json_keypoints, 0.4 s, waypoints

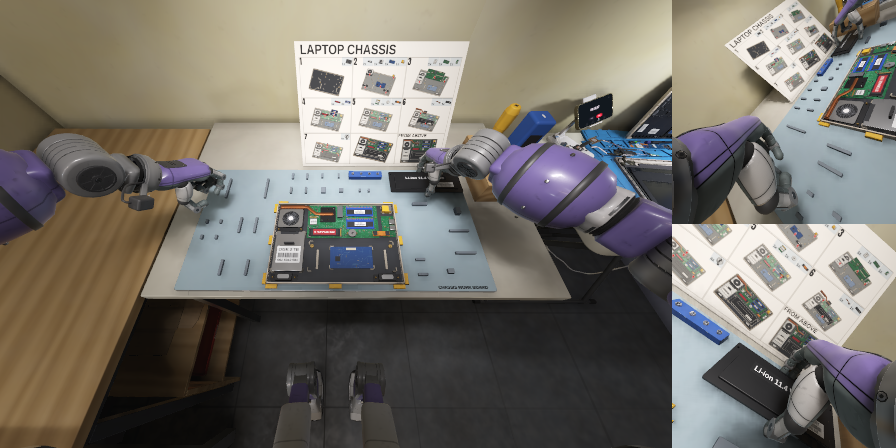R 584 -253 23, 1 -1 -100, 100 0 1, 69, tips 15 5 124, 24 89 125, 6 89 126, -10 40 67. L 473 290 83, 0 0 -100, -87 50 0, 11, tips 18 -28 106, 17 -66 108, 6 -44 74, -10 -40 66. Base. Head 0 60. Camera 161 0 511, 50 0 -87, 0 -100 0
{"right": {"points": [582.8, -252.5, 142.9, 539.5, -253.3, 22.5, 628.4, -253.5, 23.3], "thumb": [15.4, 4.7, 124.4], "index": [23.9, 88.5, 125.5], "middle": [6.2, 88.5, 125.5], "ring": [-9.7, 40.4, 66.5]}, "left": {"points": [473.1, 290.7, 203.1, 459.4, 298.2, 83.1, 486.6, 282.4, 83.1], "thumb": [17.6, -28.3, 105.9], "index": [17.5, -65.8, 107.6], "middle": [6.5, -43.6, 74.1], "ring": [-10.1, -40.3, 66.0]}, "base": [0.0, 0.0, 0.000], "head": [-0.001, 1.048]}

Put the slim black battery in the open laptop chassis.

{"right": {"points": [582.7, -252.6, 143.0, 547.9, -253.4, 22.6, 619.9, -253.6, 23.3], "thumb": [16.4, 28.6, 122.4], "index": [22.9, 78.8, 125.6], "middle": [6.2, 78.3, 123.4], "ring": [-9.7, 40.4, 61.2]}, "left": {"points": [473.1, 290.7, 203.1, 459.1, 298.3, 83.1, 486.8, 282.3, 83.1], "thumb": [17.4, -28.2, 106.4], "index": [17.7, -65.8, 108.3], "middle": [5.6, -43.7, 74.4], "ring": [-10.1, -39.9, 66.4]}, "base": [-0.1, 0.0, 0.000], "head": [-0.002, 1.047]}
